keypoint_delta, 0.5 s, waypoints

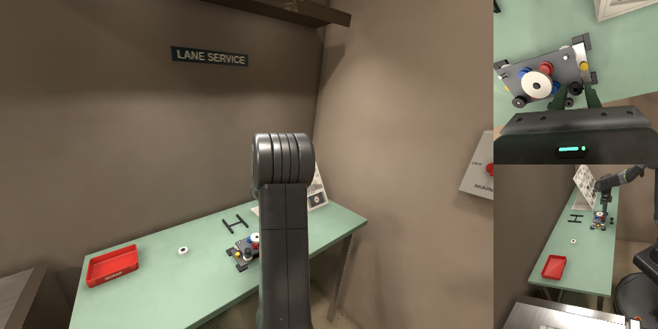R 110 544 621, 0 100 0, 94 0 35, 33. Base. Camera 606, 0 35 94, 100 0 0

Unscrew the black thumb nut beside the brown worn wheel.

R500500500514500558486501442 B500500500
